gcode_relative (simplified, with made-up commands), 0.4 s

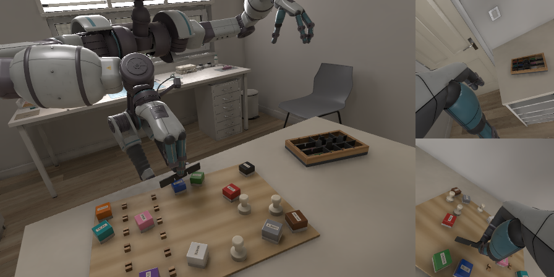R 662 -291 108, 7 -2 -100, 95 -30 7, 0, tips 21 48 153, 25 67 155, 8 55 82. L 564 424 323, 0 0 -100, -100 0 0, 119, tips 22 14 152, 30 -130 154, 6 -130 154. Camera 1090 -558 425, -67 59 -44, 70 71 -10

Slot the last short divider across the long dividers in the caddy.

T1 G91 G1 X33.5 Y88.5 Z0.1 A-0.1 B-0.1 C14.2 S0.0
T2 G91 G1 X-0.1 Y-0.1 Z0.0
